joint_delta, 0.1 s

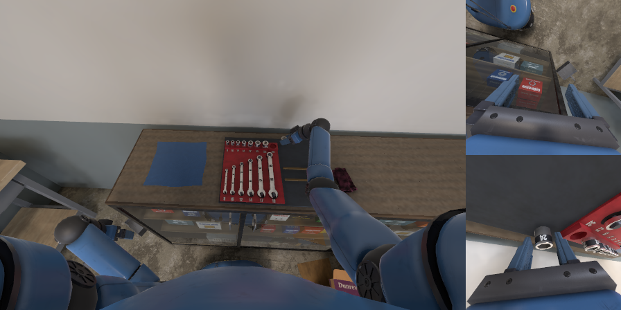R joints 19 40 56 30 -78 -61, 724 -324 1044, 43 37 -83, -65 76 0, 45. L joints 54 -8 123 6 -110 -52, 278 450 1003, 12 0 -99, 0 100 0, 94. Torso joints 825. Base. Camera 104 -3 1743, 60 -3 -80, -5 -100 0

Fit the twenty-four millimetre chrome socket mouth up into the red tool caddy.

R500499496500505497500 B500500500
